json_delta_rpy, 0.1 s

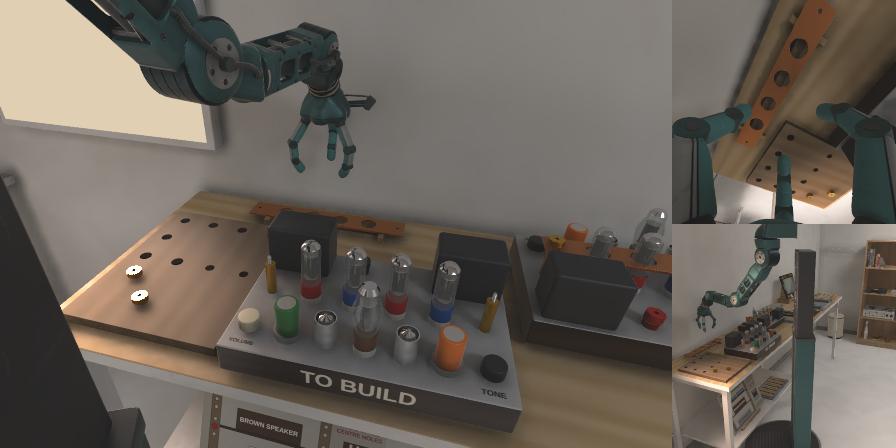R 517 -351 166, 0 0 -100, -90 44 0, 84, tips 0 -50 152, 44 25 153, -44 25 153. Base. Camera -251 -203 497, 83 -19 -52, -21 -98 2

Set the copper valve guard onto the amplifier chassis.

{"arm": {"position": {"x": 3.3, "y": -0.5, "z": -0.7}}}
